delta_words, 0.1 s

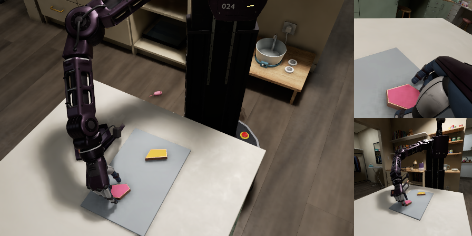R -168 828 428, 37 93 -1, -2 0 -100, 34, tips 13 7 104, 12 71 105, 5 37 62, -8 34 56, -18 33 50. Base. Camera 855, 0 77 64, 100 0 0

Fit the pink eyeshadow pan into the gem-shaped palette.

R down 4 tipaway 0 close 1t500500500i500500500m500500499r500500500l501500499 B500500500
